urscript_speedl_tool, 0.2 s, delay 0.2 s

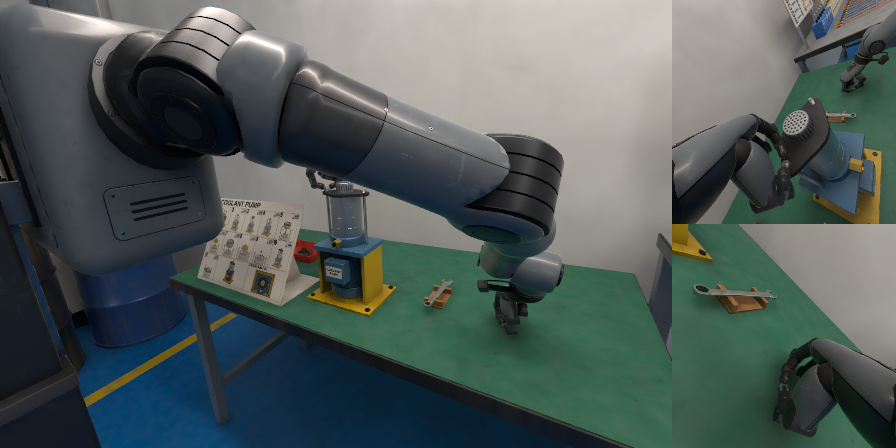R 359 457 635, 0 100 0, 28 0 96, 1, tips 18 33 107, 25 57 108, 6 45 64, -14 43 56. L -37 143 879, 0 100 1, -96 0 -27, 3, tips 17 -33 108, 25 -59 109, 6 -44 65, -13 -41 58. Base. Camera 456, -2 27 96, 100 8 0

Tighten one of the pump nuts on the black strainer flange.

speedl(in_tool([0.000, 0.000, 0.000, 0.00, 0.00, 0.00]), a=5) # right
rq_move(254) # right
set_thumb([0.000, 0.000, 0.000]) # right
set_index([0.000, 0.000, 0.000]) # right
set_middle([0.000, 0.000, 0.000]) # right
set_ring([0.000, 0.000, 0.000]) # right
speedl(in_tool([-0.001, 0.009, -0.002, -0.03, 0.04, -2.12]), a=5) # left
rq_move(242) # left
set_thumb([0.000, 0.000, 0.000]) # left
set_index([0.000, 0.000, 0.000]) # left
set_middle([0.000, -0.005, 0.010]) # left
set_ring([0.000, 0.000, 0.015]) # left
set_base([0.000, 0.000, 0.00])
